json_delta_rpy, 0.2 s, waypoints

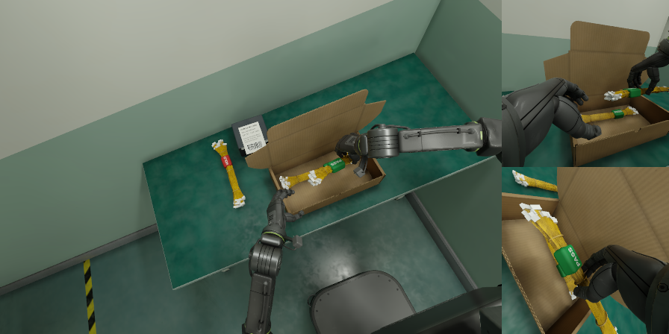R 546 -62 152, -11 -14 -98, 91 39 -16, 27, tips 11 19 104, 17 60 106, 4 57 106, -10 51 102, -23 53 91. L 475 142 166, 18 -73 -65, -98 -6 -20, 50, tips 13 -8 105, 18 -71 105, 3 -71 105, -11 -70 102, -23 -73 92. Base. Camera 258 233 1002, 41 -1 -91, -35 -93 -14

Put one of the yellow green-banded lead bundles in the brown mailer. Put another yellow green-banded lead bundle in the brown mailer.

{"right": {"position": {"x": 6.4, "y": 52.3, "z": -19.2}, "rotation": {"roll": -1.4, "pitch": -8.4, "yaw": -3.4}, "grip": 0.15, "thumb": {"thumb_x": 3.2, "thumb_y": 34.1, "thumb_z": -13.0}, "index": {"index_x": 0.0, "index_y": -18.6, "index_z": -5.4}, "middle": {"middle_x": 0.2, "middle_y": -13.8, "middle_z": -5.7}, "ring": {"ring_x": -0.4, "ring_y": -2.0, "ring_z": -0.5}}, "left": {"position": {"x": 23.3, "y": 43.2, "z": 11.0}, "rotation": {"roll": -11.1, "pitch": 2.2, "yaw": 5.3}, "thumb": {"thumb_x": 0.2, "thumb_y": -0.4, "thumb_z": -0.1}, "index": {"index_x": 0.0, "index_y": -0.1, "index_z": 0.0}, "middle": {"middle_x": 0.0, "middle_y": -0.2, "middle_z": 0.0}, "ring": {"ring_x": 0.0, "ring_y": 0.0, "ring_z": -0.1}}, "base": {"forward": 0.0, "left": 0.1, "turn_left": 0.0}}
